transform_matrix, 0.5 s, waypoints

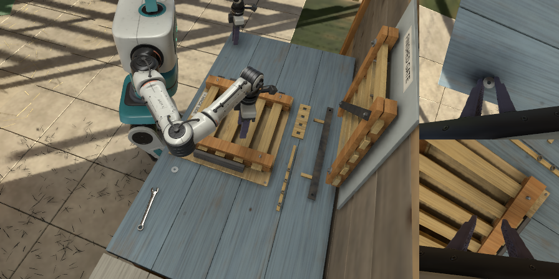R 392 -332 127, -2 0 -100, 0 -100 0, 58. L 440 382 12, 0 0 -100, 10 -99 0, 25. Base. Camera 234 -1024 1023, 3 58 -81, 100 -4 0
right matrix: 1.000 0.000 -0.023 0.392 0.001 -1.000 0.003 -0.332 -0.023 -0.003 -1.000 0.127; gripper: 0.058
left matrix: 0.995 0.103 -0.002 0.440 0.103 -0.995 0.000 0.382 -0.002 0.000 -1.000 0.012; gripper: 0.025
base: 0.000 0.000 0.000

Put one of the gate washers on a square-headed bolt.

right matrix: 1.000 0.000 -0.023 0.392 0.001 -1.000 0.003 -0.331 -0.023 -0.003 -1.000 0.127
left matrix: 0.994 0.112 -0.002 0.475 0.112 -0.994 -0.001 0.346 -0.003 0.001 -1.000 0.056; gripper: 0.016
